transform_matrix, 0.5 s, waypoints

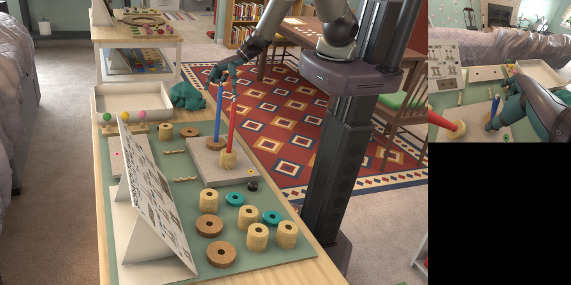R 453 -73 276, 25 40 -88, 85 -53 0, 63, tips 15 -6 125, 15 99 125, 6 44 74, -10 40 66, -21 39 59. Base. Camera 881 1063 773, -30 -81 -51, -95 31 8
matrix: 0.469 0.848 0.247 0.453 0.749 -0.530 0.398 -0.073 0.469 -0.002 -0.883 0.276; gripper: 0.063; thumb: 0.015 -0.006 0.125; index: 0.015 0.099 0.125; middle: 0.006 0.044 0.074; ring: -0.010 0.040 0.066; little: -0.021 0.039 0.059
base: 0.000 0.000 0.000

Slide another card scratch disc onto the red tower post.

matrix: 0.344 0.921 0.185 0.505 0.813 -0.391 0.431 -0.186 0.470 0.002 -0.883 0.134; thumb: 0.016 -0.007 0.124; index: 0.015 0.100 0.125; middle: 0.006 0.044 0.073; ring: -0.010 0.040 0.065
